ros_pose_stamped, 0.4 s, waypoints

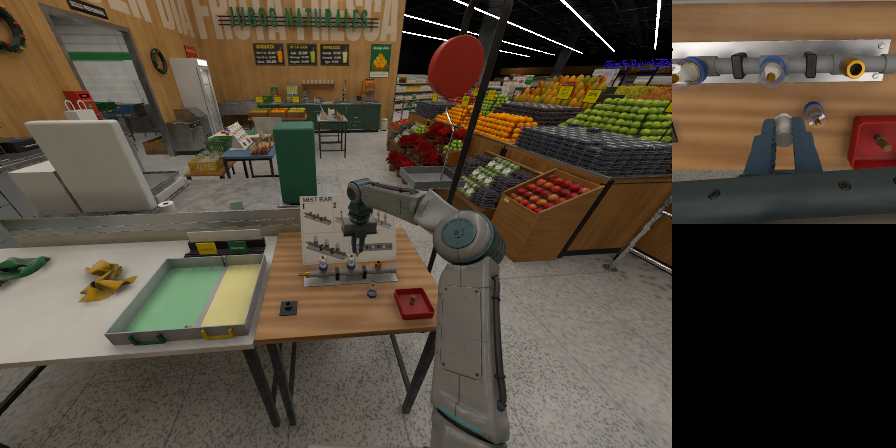R 655 92 181, -1 0 -100, 18 -98 0, 14. Camera 13 152 691, 84 2 -53, 3 -100 0
pose: {position: {x: 0.6547, y: 0.0917, z: 0.1814}, orientation: {x: -0.996, y: -0.090, z: 0.005, w: 0.000}}
gripper: {position: 0.0139}

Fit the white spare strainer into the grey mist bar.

pose: {position: {x: 0.6941, y: 0.0117, z: 0.1657}, orientation: {x: -0.996, y: -0.090, z: 0.005, w: 0.000}}
gripper: {position: 0.0095}
